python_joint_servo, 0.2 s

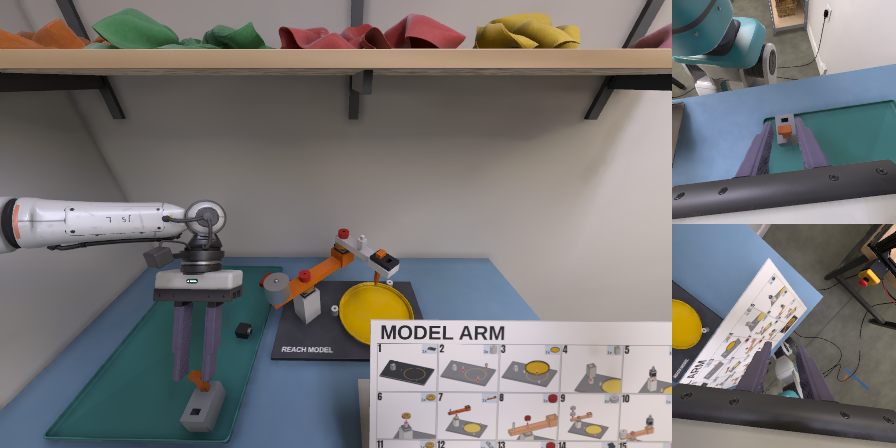R joints 142 64 -108 114 -57 108 -87, 334 -299 323, 0 0 -100, -65 -76 1, 40. L joints 115 69 -128 111 -56 96 53, 256 315 117, -58 -19 -79, -30 95 0, 36. Torso joints 339. Base. Camera 155 29 529, 80 27 -54, 32 -95 0
right.servo_j([2.480, 1.114, -1.877, 1.998, -0.994, 1.884, -1.526])
right.gripper.move(0.040)
left.servo_j([2.008, 1.208, -2.233, 1.933, -0.979, 1.679, 0.922])
left.gripper.move(0.036)
torso.move(0.339)
base.move(0.000, 0.000, 0.000)

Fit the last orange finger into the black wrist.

left.servo_j([2.007, 1.207, -2.233, 1.932, -0.978, 1.679, 0.922])
left.gripper.move(0.000)
